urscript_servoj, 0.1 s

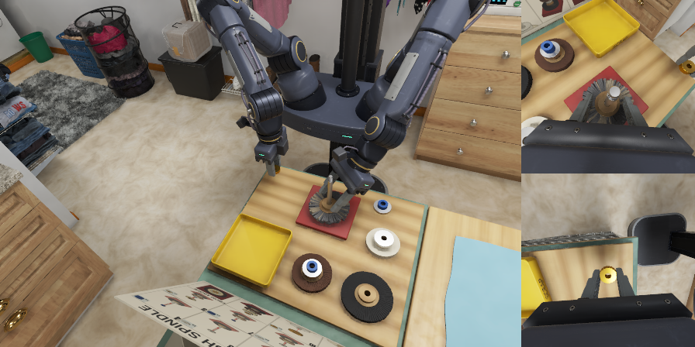R joints -1 40 27 99 -41 61 -41, 458 -81 70, 0 0 -100, -100 0 0, 29. L joints -13 30 -11 111 34 17 104, 514 104 73, 40 -41 -82, -71 -70 1, 56. Torso joints 511. Base. Camera 1016 240 752, -56 -38 -74, -44 89 -12
servoj([-0.0129, 0.6987, 0.4668, 1.7232, -0.7202, 1.0602, -0.7116]) # right
rq_move(188) # right
servoj([-0.2193, 0.5265, -0.1899, 1.9460, 0.5914, 0.3025, 1.8184]) # left
rq_move(126) # left
set_torso([0.511])
set_base([0.000, 0.000, 0.0000])

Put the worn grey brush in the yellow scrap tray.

rq_move(253) # right
servoj([-0.1888, 0.5494, -0.1586, 1.9457, 0.6097, 0.2751, 1.7909]) # left
rq_move(127) # left
set_base([0.000, 0.000, -0.0005])
